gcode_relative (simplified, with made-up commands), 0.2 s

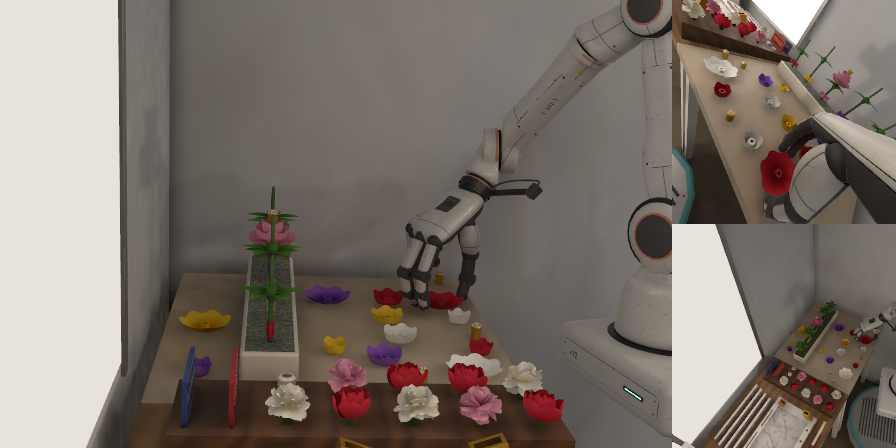R 313 -301 28, 0 0 -100, 96 27 0, 80, tips 21 16 177, 34 117 178, 9 118 178, -14 57 91, -30 56 82. Base. Camera 1030 1157 553, -32 -92 -24, -95 31 5

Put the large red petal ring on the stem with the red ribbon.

G91 G1 X0.5 Y0.6 Z13.8 A0.0 B0.0 C0.0 S63.7
M100 (thumb) -0.8 1.7 0.0
M100 (index) 0.2 -2.5 0.0
M100 (middle) 0.0 -2.4 0.0
M100 (ring) 0.1 0.9 -2.6
M100 (little) -1.0 1.1 -1.2
